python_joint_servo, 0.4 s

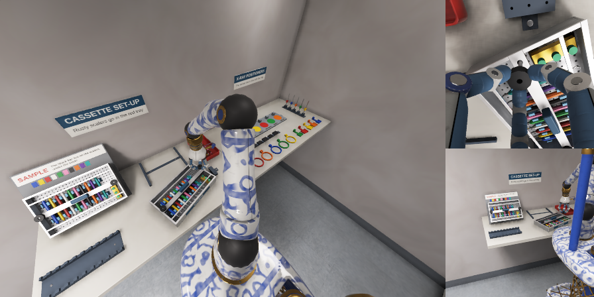R joints 43 31 33 109 -23 46 -138, 478 -126 86, 0 0 -100, -77 64 0, 21, tips 0 -19 146, 17 9 146, -16 8 146. Torso joints 556. Base. Camera 3 99 733, 55 -45 -71, -64 -77 0
arm.servo_j([0.756, 0.549, 0.582, 1.907, -0.409, 0.803, -2.400])
arm.gripper.move(0.021)
arm.move_thumb(0.000, -0.019, 0.146)
arm.move_index(0.017, 0.009, 0.146)
arm.move_middle(-0.016, 0.008, 0.146)
torso.move(0.556)
base.move(0.000, 0.000, 0.000)

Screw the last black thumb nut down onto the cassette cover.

arm.servo_j([0.747, 0.573, 0.564, 1.921, -0.430, 0.767, -2.386])
arm.gripper.move(0.007)
arm.move_thumb(0.000, -0.005, 0.138)
arm.move_index(-0.004, -0.001, 0.134)
arm.move_middle(0.004, -0.004, 0.134)
